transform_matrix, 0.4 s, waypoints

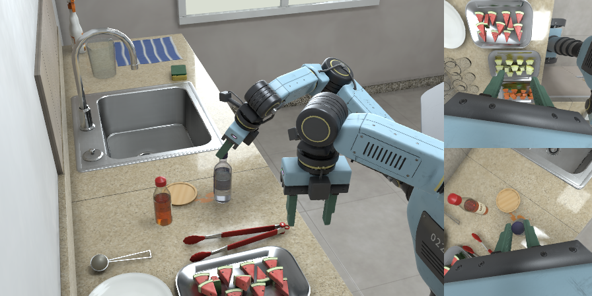R 457 -449 1117, 38 -33 -86, -66 -75 0, 25. L 428 -7 1249, 0 0 -100, -97 23 0, 55. Camera 772 580 1841, -24 -80 -55, -96 29 0
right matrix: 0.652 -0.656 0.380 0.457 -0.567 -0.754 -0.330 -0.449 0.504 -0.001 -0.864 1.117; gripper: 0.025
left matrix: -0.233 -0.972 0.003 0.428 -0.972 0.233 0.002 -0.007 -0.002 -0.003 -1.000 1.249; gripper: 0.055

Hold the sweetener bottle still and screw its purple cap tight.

right matrix: 0.651 -0.656 0.381 0.457 -0.568 -0.754 -0.330 -0.449 0.504 -0.001 -0.864 1.117; gripper: 0.053
